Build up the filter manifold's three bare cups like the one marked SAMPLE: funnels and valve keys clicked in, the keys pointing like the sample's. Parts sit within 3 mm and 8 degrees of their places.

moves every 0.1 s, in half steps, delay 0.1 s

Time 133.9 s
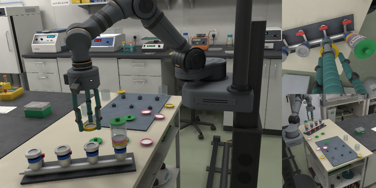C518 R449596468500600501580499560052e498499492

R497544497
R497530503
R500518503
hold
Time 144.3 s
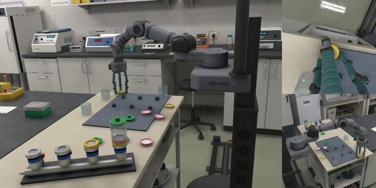C518 R458633688500600500580500560066e498531654

hold
hold
hold
hold
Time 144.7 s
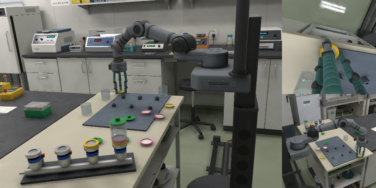C518 R458633688500600500580500560053e498531654

hold
hold
hold
hold
R500486500
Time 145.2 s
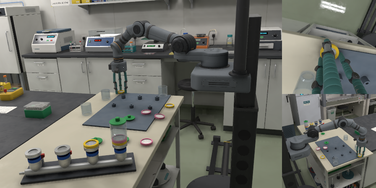C518 R458633688500600500580500560052e498531654

R500470497
R503444484
R505428467
R504428447
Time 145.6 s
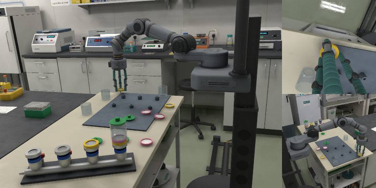C518 R458627686500600500580500560052e499526652

R506442436
R505462443
R503478463
R502492483
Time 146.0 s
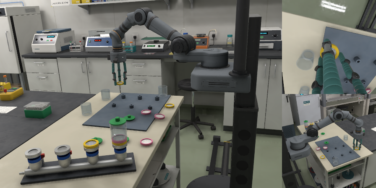C518 R459614675499600500580500560052e501513643

hold
hold
R500500500
B500501500
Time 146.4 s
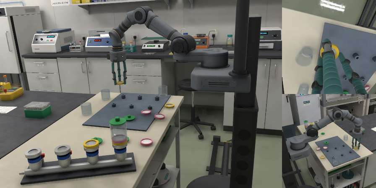C518 R459613673500600500580500560052e501512641

B500505500
B500512500
B500520500
B500528500
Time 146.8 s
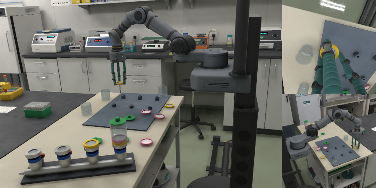C518 R458613670500600499580500560052e500512639

B500536499
B500544499
B500550499
B500556499
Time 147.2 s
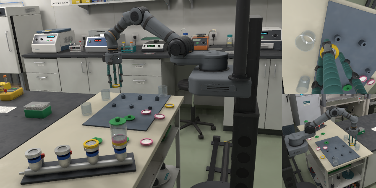C518 R453613654500600499580500560052e496512625

B500561499
B500565499
B500568499
B500570499
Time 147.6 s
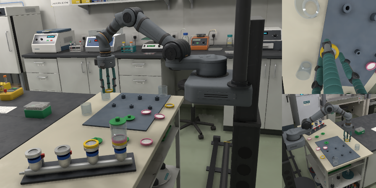C518 R445613629500600500580500560052e488512601

B500571499
B500571499
B499570499
B499567500
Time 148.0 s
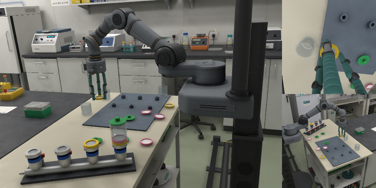C518 R435613600500600500580500559052e478512572

B500565500
B500561499
B500557499
B500551499
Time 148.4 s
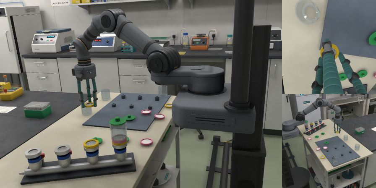C518 R426613571500600500581500559052e467512540

B499544499
B499537499
B500530500
B500522500
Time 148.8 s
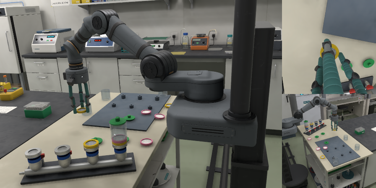C518 R421613557500600500581500559052e463512527

B500514500
hold
hold
hold
